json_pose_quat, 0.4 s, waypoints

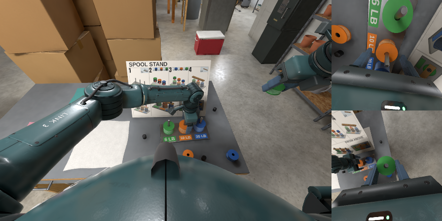R 408 -336 1135, 43 0 -90, 0 -100 0, 44. L 458 -102 857, -1 0 -100, 100 10 -1, 79. Base. Head 0 50. Camera 106 0 1389, 64 0 -77, 0 -100 0
{"right": {"position": [0.408, -0.336, 1.135], "rotation": [0.000, 0.975, 0.000, 0.222], "gripper": 0.044}, "left": {"position": [0.458, -0.102, 0.857], "rotation": [0.005, -0.671, -0.741, 0.002], "gripper": 0.079}, "base": [0.000, 0.000, 0.000], "head": [0.000, 0.879]}

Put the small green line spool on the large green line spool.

{"right": {"position": [0.407, -0.329, 1.130], "gripper": 0.040}, "left": {"position": [0.457, -0.093, 0.958], "rotation": [0.005, -0.668, -0.744, 0.001]}, "head": [0.000, 0.876]}
